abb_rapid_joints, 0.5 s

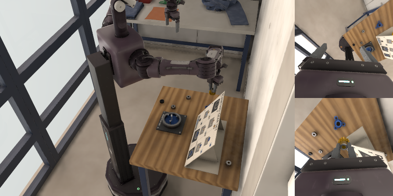R joints 99 47 -114 93 -72 5 125, 508 -264 222, 0 0 -100, 18 -98 0, 23. L joints 145 27 -129 98 -75 45 151, 486 162 480, 0 0 -100, 0 -100 0, 110. Torso joints 913. Base. Camera -434 -1274 1428, 31 66 -68, 87 -49 -7
T_ROB_R: MoveAbsJ [99.3,47.2,-113.9,93.1,-72.5,5.0,125.1], vmax, fine, tool0;
T_ROB_R: g_MoveTo 22.9;
T_ROB_L: MoveAbsJ [144.5,26.6,-128.6,98.1,-75.2,45.1,150.7], vmax, fine, tool0;
T_ROB_L: g_MoveTo 110.0;
Set_torso [913.2];
Set_base [0.0,0.0,0.0];

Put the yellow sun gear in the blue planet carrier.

T_ROB_R: MoveAbsJ [97.9,52.0,-116.4,118.0,-69.8,-5.1,130.4], vmax, fine, tool0;
T_ROB_R: g_MoveTo 12.7;
T_ROB_L: MoveAbsJ [144.3,26.6,-128.6,98.1,-75.1,44.9,150.9], vmax, fine, tool0;
Set_torso [914.6];
Set_base [0.1,0.0,0.0];
